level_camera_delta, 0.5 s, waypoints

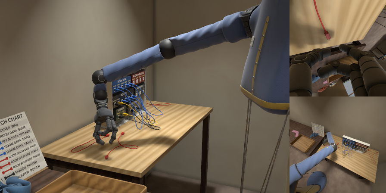R -197 656 1758, 18 77 -61, 85 -44 -30, 0, tips 0 -29 173, 15 13 178, -15 -25 119. Base. Camera 1573, 0 23 97, 100 0 0

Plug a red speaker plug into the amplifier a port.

R496546492500499500499t500501500i500500500m500500500 B500500500
